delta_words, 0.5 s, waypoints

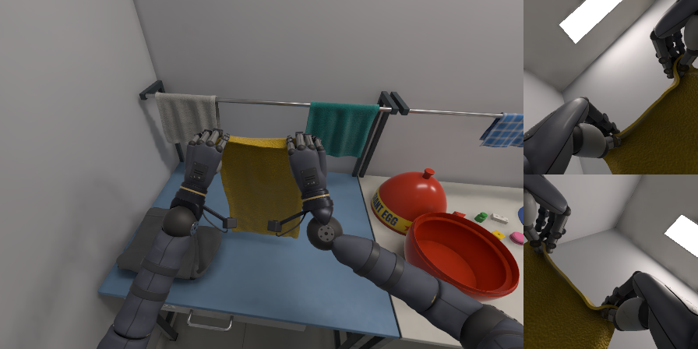R 78 308 461, -5 0 100, -28 -96 -1, 0, tips 17 42 125, 22 54 127, 2 50 126, -13 47 122, -28 49 109. L -95 309 474, 19 0 98, -27 96 5, 0, tips 16 -38 126, 22 -52 126, 4 -50 125, -12 -47 122, -28 -49 110. Base. Head 0 42. Camera 1553, 0 67 74, 100 0 0

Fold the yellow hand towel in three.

R right 1 up 1 away 2 tipaway 0t503535481i496476489m503490494r500500500 L right 1 up 1 away 2 tipaway 0t504461479i497522490m501509495r500499500l500500500 B500500500
